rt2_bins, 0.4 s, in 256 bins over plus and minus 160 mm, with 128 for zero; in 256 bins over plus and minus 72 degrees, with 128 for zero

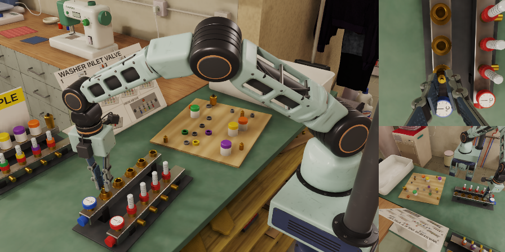R 524 314 117, 1 -7 -100, -93 -37 1, 14. Base. Camera -152 758 765, 54 -66 -52, -78 -63 -1

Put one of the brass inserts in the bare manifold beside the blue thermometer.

0 128 128 122 128 128 128 254 128 128 128
